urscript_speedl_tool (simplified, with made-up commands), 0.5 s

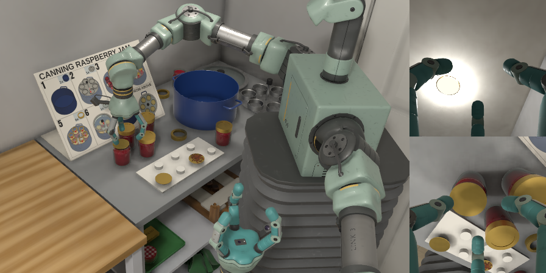R -208 821 1131, 0 100 0, 58 0 82, 67, tips 0 -42 147, 36 21 146, -36 21 147. L 100 533 536, 0 -100 0, -19 0 98, 71, tips 0 44 146, 38 -22 146, -38 -22 146. Base. Camera 926, 3 58 81, 100 -6 0

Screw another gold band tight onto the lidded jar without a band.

right: speedl(in_tool([-0.070, 0.269, 0.002, 0.00, -0.01, -0.79]), a=5)
right: rq_move(133)
right: set_thumb([0.000, 0.000, 0.000])
right: set_index([0.000, 0.000, 0.000])
right: set_middle([0.000, 0.000, 0.000])
left: speedl(in_tool([0.001, 0.002, 0.001, 0.00, 0.00, 0.00]), a=5)
left: rq_move(127)
left: set_thumb([0.000, 0.000, 0.000])
left: set_index([0.000, 0.000, 0.000])
left: set_middle([0.000, 0.000, 0.000])
set_base([0.000, 0.000, 0.000])
